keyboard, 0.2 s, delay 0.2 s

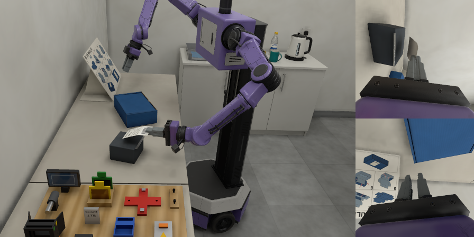R -247 572 1596, -37 91 -16, 41 0 -91, 18. L -80 657 1098, -97 9 23, -9 -100 2, 0. Base. Camera 793, 3 47 88, 100 -6 0

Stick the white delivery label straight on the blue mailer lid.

R> d7 f9 s24 i2 l5 z12 L> a6 r1 w43 q4 x1
